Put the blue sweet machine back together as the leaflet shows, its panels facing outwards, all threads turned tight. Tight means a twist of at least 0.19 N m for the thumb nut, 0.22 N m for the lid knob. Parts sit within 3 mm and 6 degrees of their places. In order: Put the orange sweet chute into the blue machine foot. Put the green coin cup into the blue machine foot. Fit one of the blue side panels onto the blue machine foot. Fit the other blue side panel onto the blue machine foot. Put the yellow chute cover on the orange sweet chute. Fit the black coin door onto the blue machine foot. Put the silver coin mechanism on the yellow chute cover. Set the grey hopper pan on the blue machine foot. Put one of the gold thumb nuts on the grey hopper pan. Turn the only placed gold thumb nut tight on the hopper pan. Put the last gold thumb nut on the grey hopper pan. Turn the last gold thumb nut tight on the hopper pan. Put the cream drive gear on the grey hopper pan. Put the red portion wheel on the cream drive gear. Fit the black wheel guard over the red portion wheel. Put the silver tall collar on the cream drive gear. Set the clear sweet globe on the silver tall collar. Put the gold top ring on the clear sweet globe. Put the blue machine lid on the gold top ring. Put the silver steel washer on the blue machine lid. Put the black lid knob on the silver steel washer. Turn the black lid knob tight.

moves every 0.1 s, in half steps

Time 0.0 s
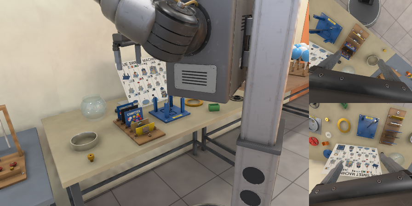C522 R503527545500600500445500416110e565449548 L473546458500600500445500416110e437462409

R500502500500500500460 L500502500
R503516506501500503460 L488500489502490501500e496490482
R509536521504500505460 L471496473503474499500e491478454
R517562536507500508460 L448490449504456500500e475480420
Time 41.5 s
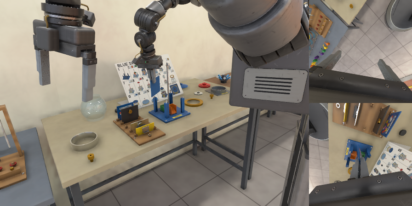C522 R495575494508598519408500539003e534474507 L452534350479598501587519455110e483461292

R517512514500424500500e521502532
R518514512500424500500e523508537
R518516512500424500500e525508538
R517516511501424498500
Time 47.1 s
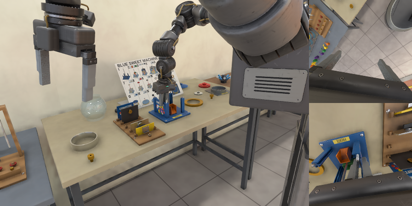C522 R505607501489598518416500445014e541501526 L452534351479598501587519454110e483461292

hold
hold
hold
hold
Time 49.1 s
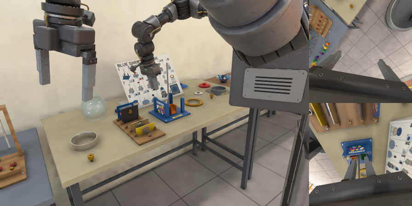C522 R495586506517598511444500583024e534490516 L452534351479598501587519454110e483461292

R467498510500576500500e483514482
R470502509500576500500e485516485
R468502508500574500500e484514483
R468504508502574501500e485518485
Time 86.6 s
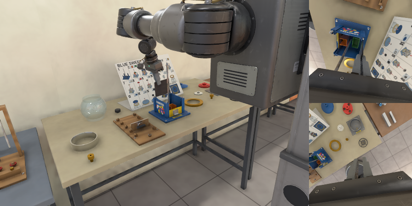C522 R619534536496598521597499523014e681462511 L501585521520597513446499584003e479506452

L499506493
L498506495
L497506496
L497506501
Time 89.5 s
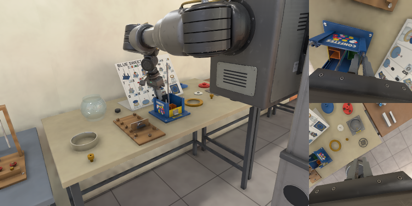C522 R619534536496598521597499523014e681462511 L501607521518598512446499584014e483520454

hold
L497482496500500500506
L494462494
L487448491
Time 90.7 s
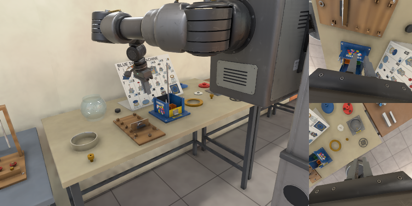C522 R619534536496598521597499523014e681462511 L485590499516598511446499584020e457507434

L442504401496500503500
L442510401e439496410
L441514402e448498411
Re500500500 L443518403497498501500
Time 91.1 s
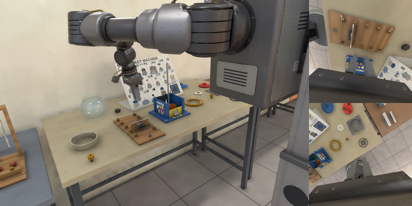C522 R619534536496598520597499523014e681462511 L473591480515598510446499584020e445507417

L447520408496498503500
L459524424
L473512449e483496452
L487510473
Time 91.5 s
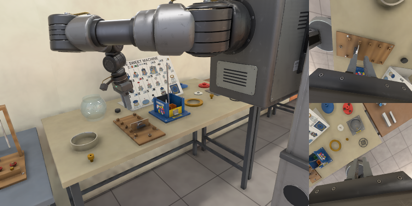C522 R619534536496598521597499523014e681462511 L464595464514599509445500584020e439509403

L495504488
hold
L498502499
hold
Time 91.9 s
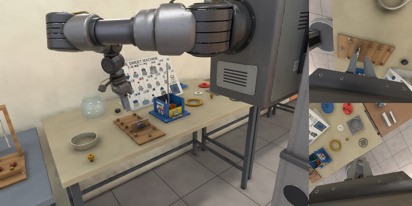C522 R619534536496598521597499523014e681462511 L464595463514599509446500584020e438508401

hold
hold
L511524506499500502500
L519548510
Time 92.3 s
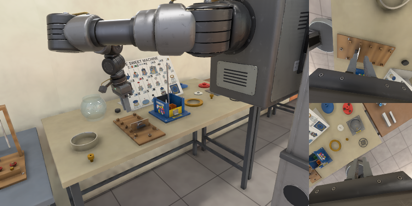C522 R619534536496598521597499523014e681462511 L465598463513599508446500584020e439509402

L526570514
L525574513
L522566510
L515554506
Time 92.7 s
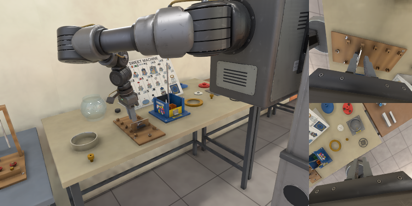C522 R619534536496598521597499523014e681462511 L469611466513599508446500584020e441517407

L507542504
L504538502
L502524501
hold
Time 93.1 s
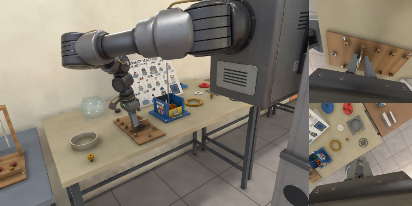C522 R619534536496598521597499523014e681462511 L470617466513599508445500584020e442522409

hold
hold
L500500500500500500480
hold
hold
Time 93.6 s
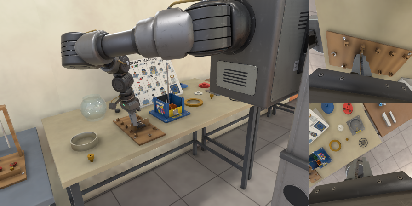C522 R619534536496598521597499523014e681462511 L470616466513599508445500584004e442522409

hold
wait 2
L500486500
L500470500
L503454499
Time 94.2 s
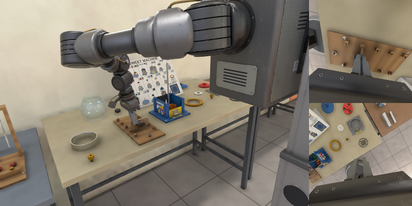C522 R619534536496598521597499523014e681462511 L470614466513599508446500584003e442520408

L507450499
L517446502e499462506
L531442505
L553442511
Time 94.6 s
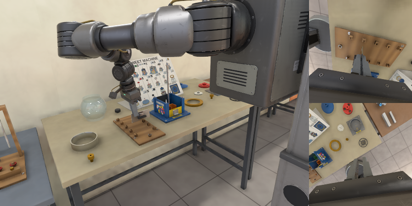C522 R619534536496598521597499523014e681462511 L473603467513599508445500584003e441514409

L576442516500498500500
L595446522
L604452526e536458567
L606456535e549448578
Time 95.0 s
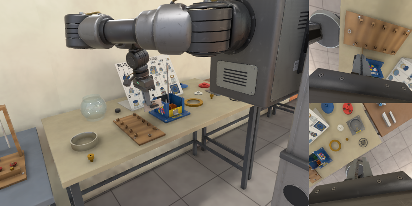C522 R619534536496598521597499523014e681462511 L490592471512599509445499583003e446507418

L601460541e555452580
L594466553
L581480560
L569496571500502500500
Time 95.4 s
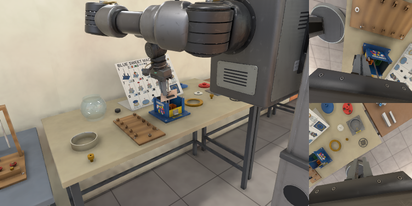C522 R619534536496598521597499523014e681462511 L509585480512599508445500583003e458501434

L556510573
L539518567
L522518553
L508514532
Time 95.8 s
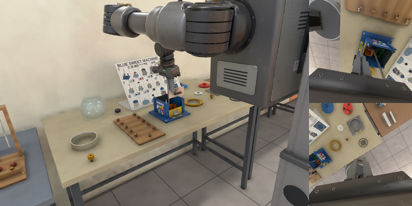C522 R619534536496598521597499523014e681462511 L517587493512599508445500584003e469503445

L502508513
hold
hold
L500502500
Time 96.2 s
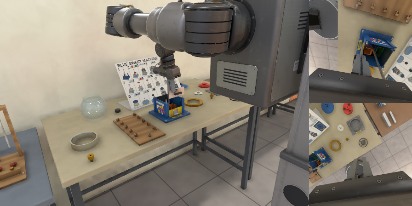C522 R619534536496598521597499523014e681462511 L518588495512599508445500584003e470503446

hold
hold
hold
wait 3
L493508508501500498500
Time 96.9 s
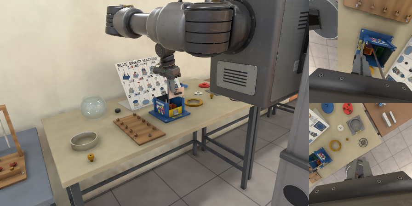C522 R619534536496598521597499523014e681462511 L518588495512599508445500584003e470503446

L488516514502500496500
L486524513
L491524509502500496500
L495522504
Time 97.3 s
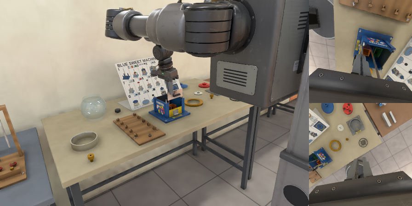C522 R619534536496598521597499523014e681462511 L516592497514599509446500584003e469506446

L499514502
L500510500
L500510500
L496510503
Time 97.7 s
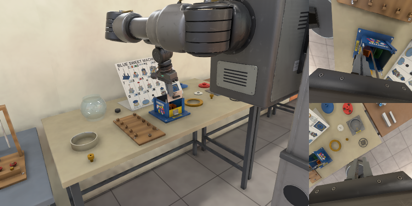C522 R619534536496598521597499523014e681462511 L515594497515598509446500584003e469508445

L495506504
L496504500
L496504498
L498506495e499494497
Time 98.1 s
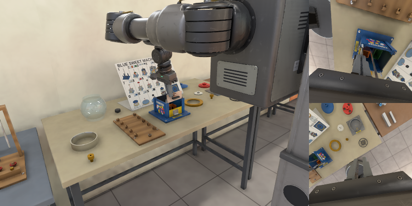C522 R619534536496598521597499523014e681462511 L515595498515598509445500584003e469509445

Re500500500 L503506495e504494502
L502508496498502504500
L501506503497500505500
hold
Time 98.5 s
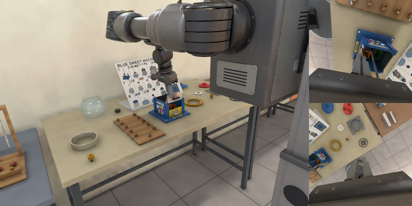C522 R619534536496598521597499523014e681462511 L515596497513599508446500584003e470508446

L500502500499500502500
L500500500
hold
hold
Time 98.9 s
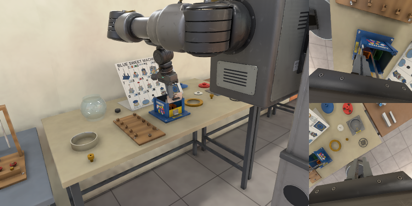C522 R619534536496598521597499523014e681462511 L515596498512599508446500584003e471508447

L500520500
L500538500
L501546498
L500538500
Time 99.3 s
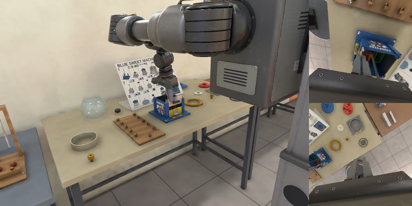C522 R619534536496598521597499523014e681462511 L515602498512599508446500584003e472512447

L500528500
L500520500
hold
hold
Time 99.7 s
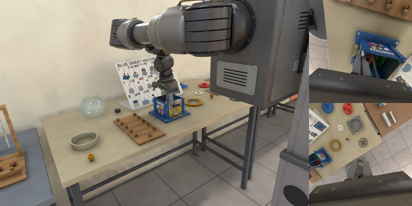C522 R619534536496598521597499523014e681462511 L515606498513599508446500584003e472515447

hold
L500502500500500500511
hold
hold
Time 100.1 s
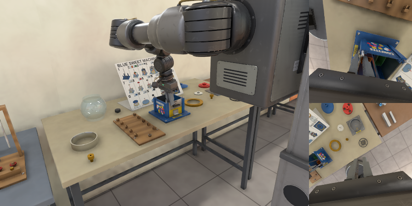C522 R619534536496598521597499523014e681462511 L515606498513599508446500584014e472515447

L499502497
hold
hold
L500502500
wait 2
R492520511506494501540 L498480499
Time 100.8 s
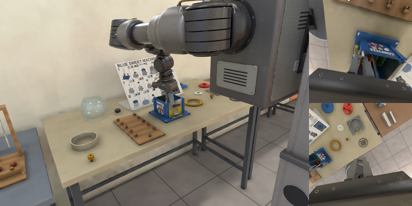C522 R619534536496598521597499523014e681462511 L515606498513599508446500584014e472515447

R481540526512488504540 L494458494
R472566539517482507540 L488436489499498502500
R468580551519478508540 L483426482501496503500
R470590556519478508540 L473416470500494504500
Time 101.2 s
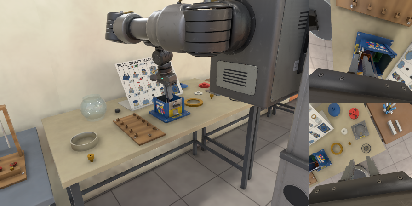C522 R614545543491595529594499533042e680469516 L513595496511599509445499583014e469507445

R475594559519482508540 L462412457502494505500e465428460
R480596558517486507540 L450414446501492507500e460406447
R485596558514488508539e507588529 L443420437501490507500e459410437
R490596556512492507500e512594525 L438428430501490507500e457426429
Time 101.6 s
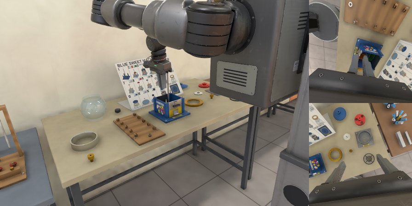C522 R610563555483591537590499543100e679482522 L504578486507599510441495580014e461491435

R495600559512494507500 L433434425501490507500e459428421
R497598560514496508500e509578512 L431442422501490507500e461434416
R498596558514498508500e511578508 L429448421501490507500e462446411
R500594559516500509500 L428448418501490507500e467446405
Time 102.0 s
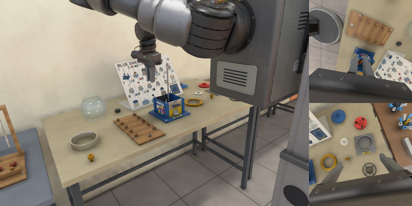C522 R609582566478587544589499546110e681499526 L491565471501599512435491576014e452479419

R497592564518500509500 L430448419500490509500e475440403
R496588566519502510500 L429444421500490509500e482446402
R495582563521502511500 L429440425500490509500e489448399
R497566553519502510500 L426440426501488507500e493450394
